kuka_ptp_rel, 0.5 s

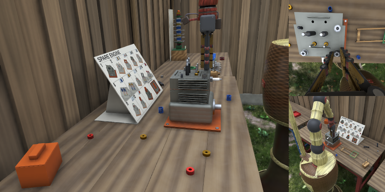R joints -28 5 37 104 0 34 -156, 446 216 205, -1 -1 -100, 6 -100 1, 21. Torso joints 271. Base. Camera 405 1088 381, 31 -89 -33, -95 -31 -7

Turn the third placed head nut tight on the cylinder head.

PTP_REL {A1 0.12, A2 -0.23, A3 0.08, A4 0.18, A5 0.29, A6 -0.41, A7 -3.16}
GRIP(8.4)
